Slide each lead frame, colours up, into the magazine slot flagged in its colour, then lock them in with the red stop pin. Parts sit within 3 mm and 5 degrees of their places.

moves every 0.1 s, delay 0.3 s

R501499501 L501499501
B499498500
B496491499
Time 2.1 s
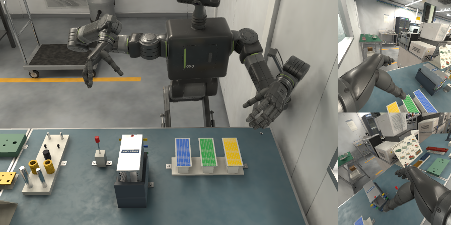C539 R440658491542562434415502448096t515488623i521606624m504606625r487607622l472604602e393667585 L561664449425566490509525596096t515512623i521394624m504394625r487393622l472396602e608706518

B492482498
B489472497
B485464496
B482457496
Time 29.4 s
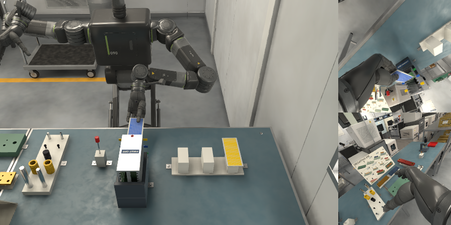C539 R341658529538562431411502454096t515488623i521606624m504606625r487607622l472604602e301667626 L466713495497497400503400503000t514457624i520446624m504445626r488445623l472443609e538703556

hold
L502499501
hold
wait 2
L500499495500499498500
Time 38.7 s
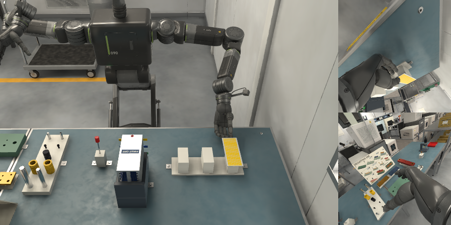C539 R342658530537562431411502454096t515488623i521606624m504606625r487607622l472604602e301667626 L560726488501500400500400500015t514469625i521438625m504438625r488437622l472434610e575680607

L501499486
L500499492
hold
L500500499
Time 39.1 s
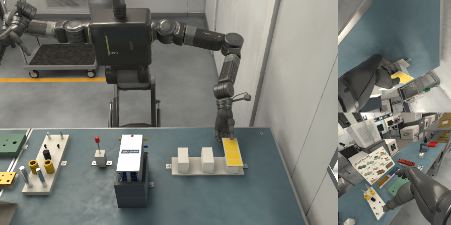C539 R342658529537562431411502454096t515488623i521606624m504606625r487607622l472604602e301667626 L560726480501500400500400500015t514469625i521438625m504438625r488437622l472434610e573684600

hold
hold
Lt501490499i501506500m500506500r499506500l500507500
Lt501488499r499507500
L500499500i500507499m500506500r500507500l500507500
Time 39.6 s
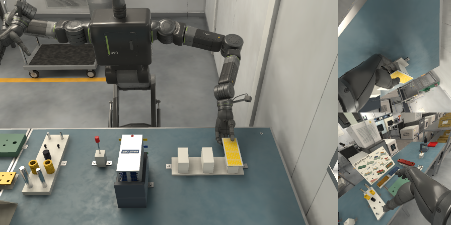C539 R342658529537562431411502454096t515488623i521606624m504606625r487607622l472604602e301667626 L560726479501500400500400500015t514469625i521438625m504438625r488437622l472434610e573684600

Lt501495499i499506499l501504500
Lt501497499m500502500
Lt501495497i499507498m500502500r500501499
Lt501492496i500509496m500503499
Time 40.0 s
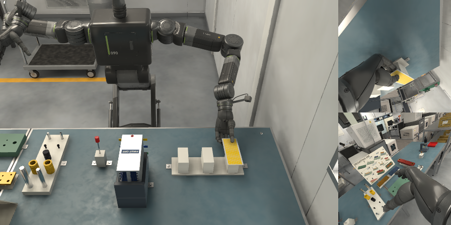C539 R342658529537562431411502454096t515488623i521606624m504606625r487607622l472604602e301667626 L560726479501500400500400500000t515459624i521444625m504444625r487444622l472441610e573684600

Lt501490495
Lt501488495i500508496m501503499
Lt502485495i499508496m501502499
Lt502483495i499509496
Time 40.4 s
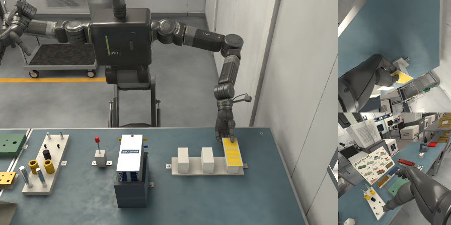C539 R342658529537562431411502454096t515488623i521606624m504606625r487607622l472604602e301667626 L560726479501500400500400500000t515459623i521447625m504446625r487445621l473443610e573684600

hold
L500498501
L500491509
L499484519
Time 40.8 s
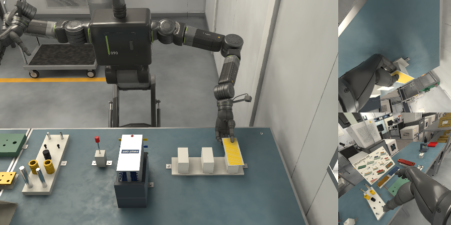C539 R342658529537562431411502454096t515488623i521606624m504606625r487607622l472604602e301667626 L560726479501500400500400500000t516458624i521447624m505445625r487445622l473443610e573684600

L495482530
L488484536
L472486529
L457488517
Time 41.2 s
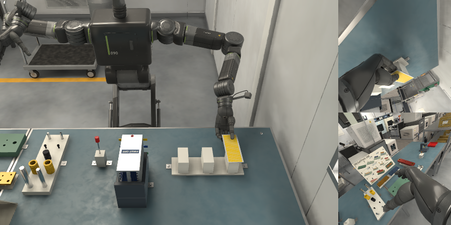C539 R342658529537562431411502454096t515488623i521606624m504606625r487607622l472604602e301667626 L560721484501500400500400500000t516457624i522446625m505445626r487444622l473443610e575680607

L448490509
L446491506
L446491504e495511474
L447491504500500501500
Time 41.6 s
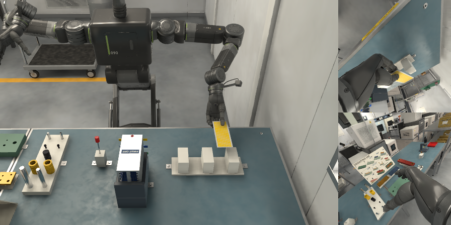C539 R342658530537562431411502454096t515488623i521606624m504606625r487607622l472604602e301667626 L546716496501500400500400500000t516457624i522446625m505445626r487444622l473443610e575678610

L447491505500501501500
L447493505
L446491504
L446491504
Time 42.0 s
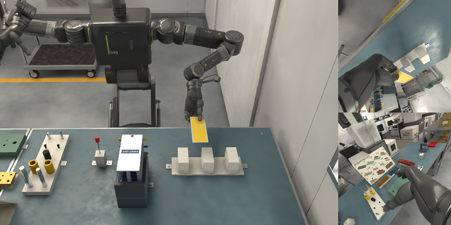C539 R341658529537562431411502454096t515488623i521606624m504606625r487607622l472604602e301667626 L522712498501500400501400500000t516457624i522446625m505445626r487444622l473443610e572684597

L446491505
L446491505500500501500e464513450
L448492505e460509452
L448492505
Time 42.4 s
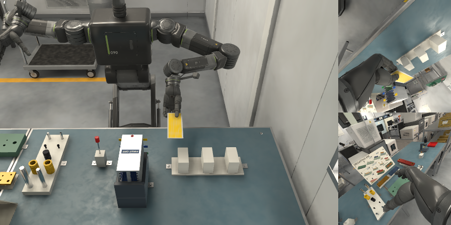C539 R341658529537562431411502454096t515488623i521606624m504606625r487607622l472604602e301667626 L499709500500500400501400500000t516457624i522446625m505445626r487444622l473443610e562692577

L452492502
L460493496
L475496489
L490498484
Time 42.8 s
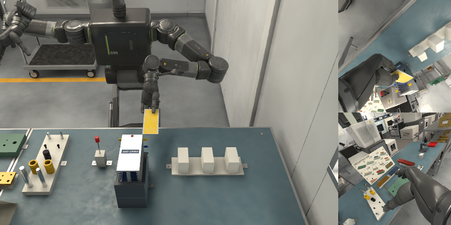C539 R341658529537562431411502454096t515488623i521606624m504606625r487607622l472604602e301667626 L475705501500500400502400500000t516457624i522446625m505445626r487444622l473443610e543696557

L498499486500501501500
L501499491
L501499496
hold
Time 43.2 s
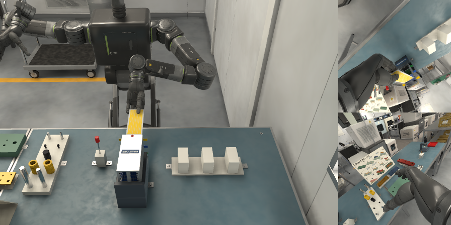C539 R341658529537562431411502454096t515488623i521606624m504606625r487607622l472604602e301667626 L466704496501500400502400500000t516457624i522446625m505445626r487444622l473443610e536696551

hold
hold
hold
hold
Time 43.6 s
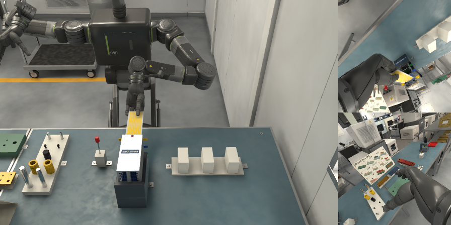C539 R341658529538562431411502454096t515488623i521606624m504606625r487607622l472604602e301667626 L466703494500500400502400500000t516457624i522446625m505445626r487444622l473443610e536695551

L502500501
L503500501
hold
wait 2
L500499495500500499500
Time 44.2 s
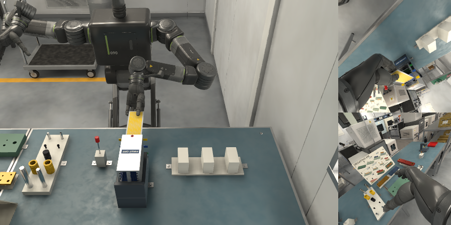C539 R341658529538562431411502454096t515488623i521606624m504606625r487607622l472604602e301667626 L466704495500500400502400500000t516457624i522446625m505445626r487444622l473443610e537695552

L500498490499500498500
L500498488
L501499487
L501499483
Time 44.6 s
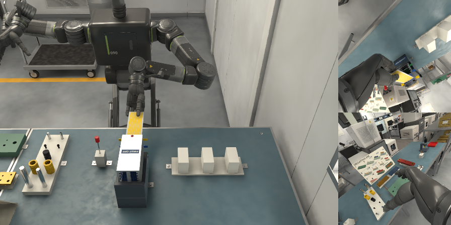C539 R341658529538562431411502454096t515488623i521606624m504606625r487607622l472604602e301667626 L466703492500500400501400500000t516457624i522446625m505445626r487444622l473443610e536695551

L501499477
L501499470
L501499464
L501500463
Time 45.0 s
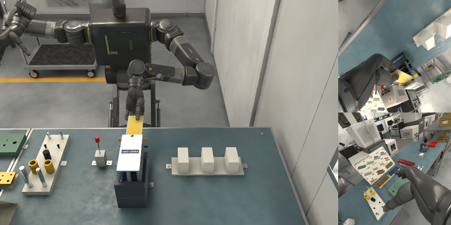C539 R341658529537562431411502454096t515488623i521606624m504606625r487607622l472604602e301667626 L466703485500500400500400500000t516457624i522446625m505445626r487444622l473443610e535694550

L501500465
L501499473
L501499482
L501499489
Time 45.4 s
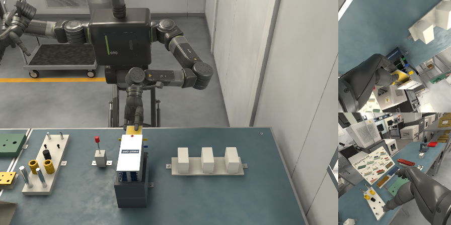C539 R341658529537562432411502454096t515488623i521606624m504606625r487607622l472604602e301667626 L466704469500500400500400500000t516457624i522446625m505445626r487444622l473443610e531693548

L501499494
L501499498
hold
hold
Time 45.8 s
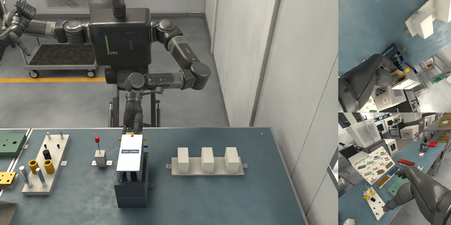C539 R341658529537562432411502454096t515488623i521606624m504606625r487607622l472604602e301667626 L466703463500500400500400500000t516457624i522446625m505445626r487444622l473443610e529692546

hold
Lt498508500i500494500m500493500r500493500l501495499
Lt499510499r501494499
Lt500509499i499494500m501494499r501494499l500494500
Lt499509500i500494500m500496500r500496500l499495500
Lt499503501m500499500r499498501
Li500498500m499500500r499500501
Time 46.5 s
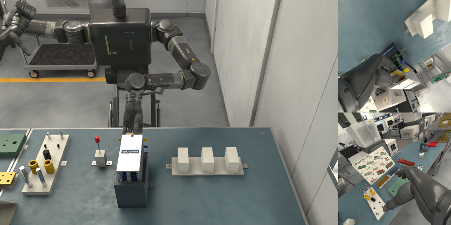C539 R341658529538562432411502454096t515488623i521606624m504606625r487607622l472604602e301667626 L466703463500500400500400500008t515464623i522441625m505439625r488439621l474439609e529692546

Lt499499501i500500501m499501500
hold
hold
hold
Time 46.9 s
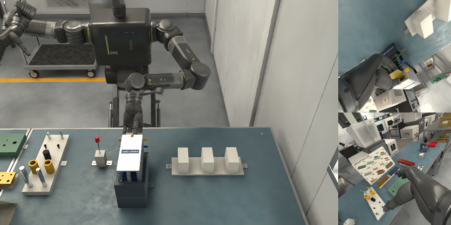C539 R341658529538562432411502454096t515488623i521606624m504606625r487607622l472604602e301667626 L466703463500500400500400500016t514468624i521437625m504438625r487437622l472434609e529692546

hold
L501499510
L501499520
L501499526
L502500526
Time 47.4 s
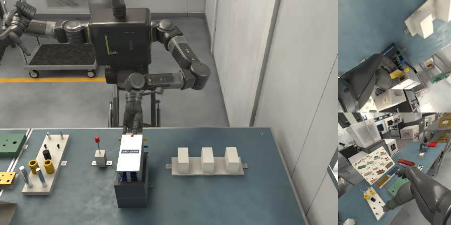C539 R341658529538562432411502454096t515488623i521606624m504606625r487607622l472604602e301667626 L466703463500500400500400500015t513468624i521437625m504438625r487437622l472434609e529692546

L502502518503499500500
L502505509506499500500
L501507501507499500500
L502507496507499499500
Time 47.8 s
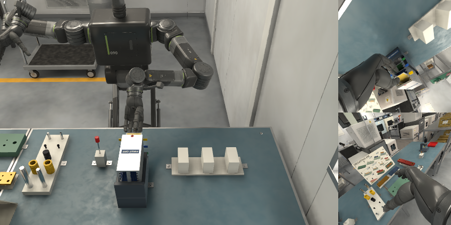C539 R341658529538562431411502454096t515488623i521606624m504606625r487607622l472604602e301667626 L467704474500501400500400499015t513468624i521437625m504438625r487437622l472434609e533693549

L502503488
L501500482
L501500480
L501500480
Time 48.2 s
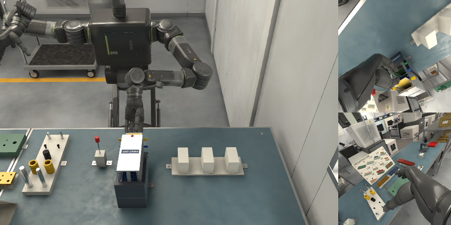C539 R341658529538562432411502454096t515488623i521606624m504606625r487607622l472604602e301667626 L467707472501510401500401490015t513468624i521437625m504438625r487437622l472434609e531692547

L501499480
L501499481
L501499486
L501499492
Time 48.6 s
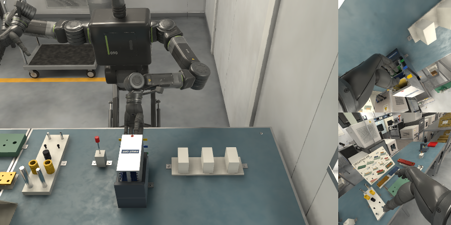C539 R341658529537562431411502454096t515488623i521606624m504606625r487607622l472604602e301667626 L467707463501510401500401490015t513468624i521437625m504438625r487437622l472434609e528692546

hold
hold
L501499500t501501500
Lt500501500
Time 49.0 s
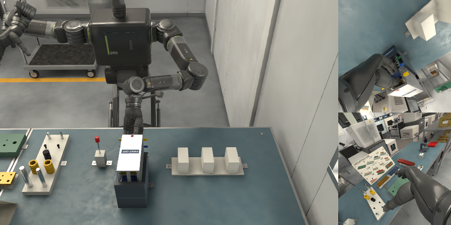C539 R341658529538562432411502454096t515488623i521606624m504606625r487607622l472604602e301667626 L467707459501510401500401490015t513468624i521437625m504438625r487437622l472434609e526691545

L501499500
Lt501501500
L501499506t502507500i500495500m500494500r500494500l500495500
L501499518501500501500t502511500i500493500m500492500r500492500l500493500
L498498527502499504500t501507500
L494497529504498508500t500503500
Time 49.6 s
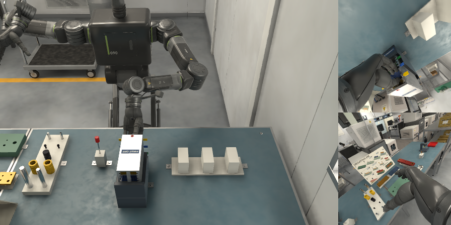C539 R341658529538562432411502454096t515488623i521606624m504606625r487607622l472604602e301667626 L467707460501510401500401490018t514470624i521437625m504437625r487436622l472433609e526691545

L490496526506497512500
L488496520508496514500
L486495513508496515500
L487494508508496515500
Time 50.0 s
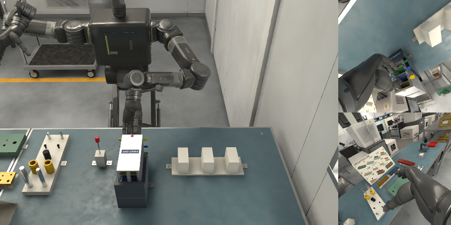C539 R341658529538562431411502454096t515488623i521606624m504606625r487607622l472604602e301667626 L464707471502516401511402484031t515477624i521431625m504430625r487429622l472428609e529693546

L488494504508496515500
L488495502508496516500
L487495500508496516500
L488494499508496515500
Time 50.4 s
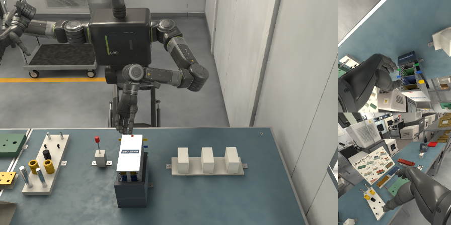C539 R341658529538562432411502454096t515488623i521606624m504606625r487607622l472604602e301667626 L458705475503528404534409474031t515477624i521430625m504430625r487429622l472428609e526694546

L487494499508496516500
L488495499508496516500
L489495499508496515500
L489494499507496515500
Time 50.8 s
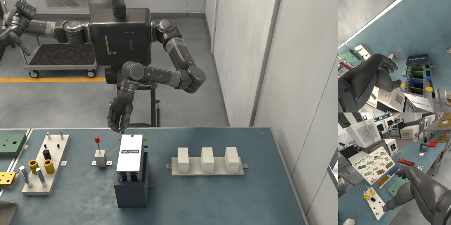C539 R341658529537562432411502454096t515488623i521606624m504606625r487607622l472604602e301667626 L452704475501540409556424467031t515477624i521430625m504430625r487429622l472428609e522696545

L488494499507496515500
L488494499508497516500
L488495499508497516500
L489496499508496515500
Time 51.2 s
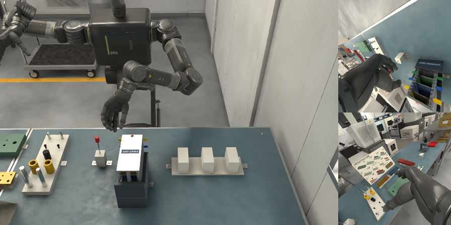C539 R341658529537562432411502454096t515488623i521606624m504606625r487607622l472604602e301667626 L447702474496550414574443463031t515477624i521430625m504430625r487429622l472428609e519698544

L489495499508496515500
L489494499508496516500
L488495500507496516500
L489495499507496515500
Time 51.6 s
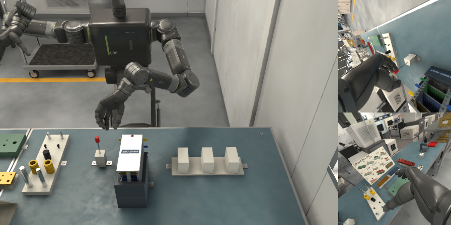C539 R341658529538562432411502454096t515488623i521606624m504606625r487607622l472604602e301667626 L441700474488559420586467462031t515477624i521430625m504430625r487429622l472428609e515701544

L490496499507497513500
L492496500505497510500
L496497500503498507500
L498498501502499505500
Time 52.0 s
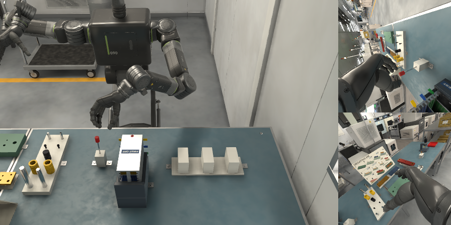C539 R341658529538562432411502454096t515488623i521606624m504606625r487607622l472604602e301667626 L435699473478564426593491465031t515477624i521430625m504430625r487429622l472428609e512705545

L499499501501500503500
hold
hold
hold
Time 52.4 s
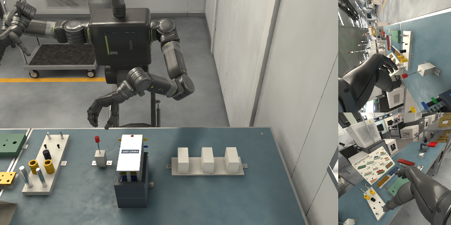C539 R341658529538562432411502454096t515488623i521606624m504606625r487607622l472604602e301667626 L433698473474564428594500467031t515477624i521430625m504430625r487429622l472428609e511707545

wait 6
L501498501
hold
hold
hold
L498507493
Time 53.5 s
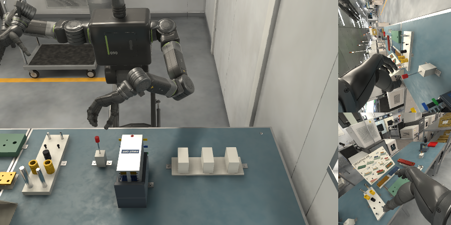C539 R341658529538562432411502454096t515488623i521606624m504606625r487607622l472604602e301667626 L433698473474564428594500466031t515477624i521430625m504430625r487429622l472428609e511707545

L495515485500499500500
L493518482
L495514484
L497509490
L499505495
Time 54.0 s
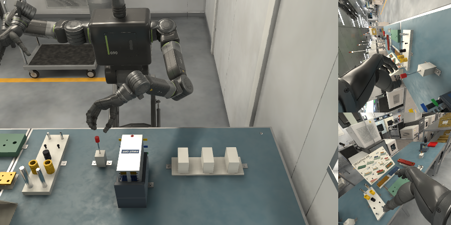C539 R341658529537562431411502454096t515488623i521606624m504606625r487607622l472604602e301667626 L432701470475564428594500467031t515477624i521430625m504430625r487429622l472428609e509707545

L500502499
hold
hold
hold
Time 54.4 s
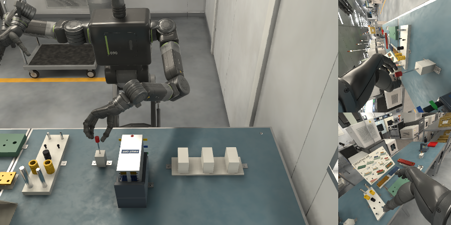C539 R341658529537562432411502454096t515488623i521606624m504606625r487607622l472604602e301667625 L430707465475564428594500467031t515477624i521430625m504430625r487429622l472428609e505707544

Lt505490501i500505501
hold
Lt504489500i500505500
Li500505500
Li500505500
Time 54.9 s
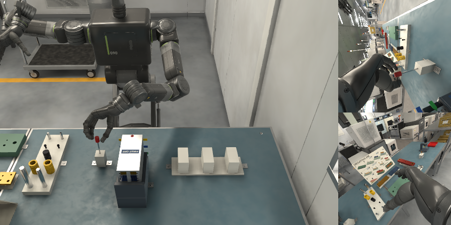C539 R341658529538562432411502454096t515488623i521606624m504606625r487607622l472604602e301667625 L430707465475564428594500467026t518473625i521433626m504430625r487429622l472428609e505707544

Lt501498500i500505500
Lt501496499i500505500
L501499500t502494498i500505499
Lt502492497i499507499
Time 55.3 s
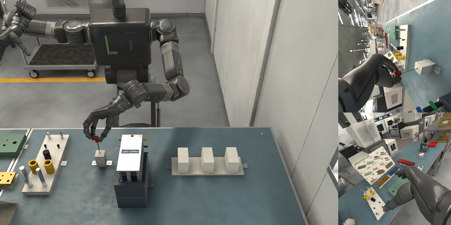C539 R341658529538562432411502454096t515488623i521606624m504606625r487607622l472604602e301667626 L430707465475564428594500467017t520466625i522437627m504430625r487429622l472428609e505707544

Lt502491497
Lt502490496
Lt502489496
L501499501
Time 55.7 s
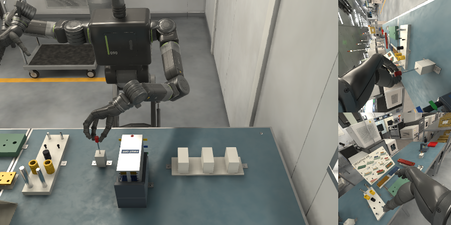C539 R341658529538562432411502454096t515488623i521606624m504606625r487607622l472604602e301667626 L430707465475564428594500467015t521464624i521438628m504430625r487429622l472428609e505707544

L501498501
L502494501
L502483501
L501471501
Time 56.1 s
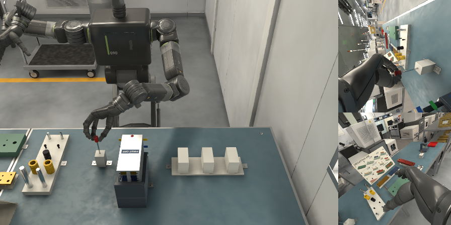C539 R341658529538562432411502454096t515488623i521606624m504606625r487607622l472604602e301667626 L430707465475564428594500467014t523462623i521437628m504430625r487429622l472428609e505707544

L500460501
L501452501
L501450501
L501450500
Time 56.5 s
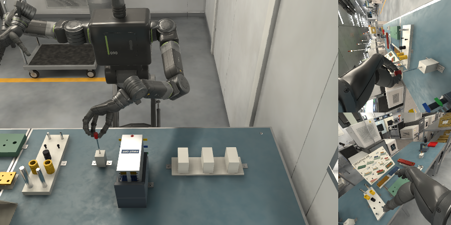C539 R341658529538562432411502454096t515488623i521606624m504606625r487607622l472604602e301667626 L430698465475564428594500467014t523462623i521437628m504430625r487429622l472428609e505701542

L502450500
L503450500
L510453499
L518455497
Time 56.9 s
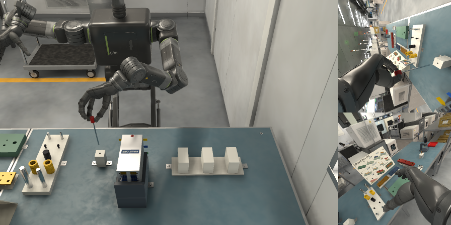C539 R341658529537562432411502454096t515488623i521606624m504606625r487607622l472604602e301667626 L430677465475564428594500467014t523462623i521437628m504430625r487429622l472428609e502686537

L529465494
L539475492
L546487490
L547494490
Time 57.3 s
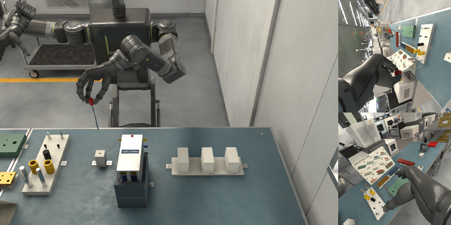C539 R341658529538562432411502454096t515488623i521606624m504606625r487607622l472604602e301667625 L435658463475564428594500467014t523462623i521437628m504430625r487429622l472428609e502673536

L546499490
L542501491
L529507494
L516511497
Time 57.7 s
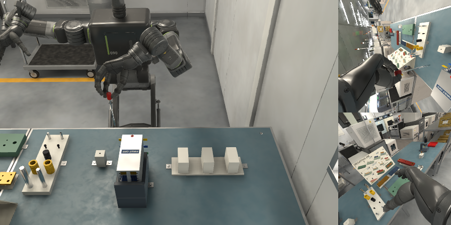C539 R341658529538563432411502454096t515488623i521606624m504606625r487607622l472604602e301667626 L454653459475564428594500467014t523462623i521437628m504430625r487429622l472428609e510669538

L506510499
L503506500
hold
hold
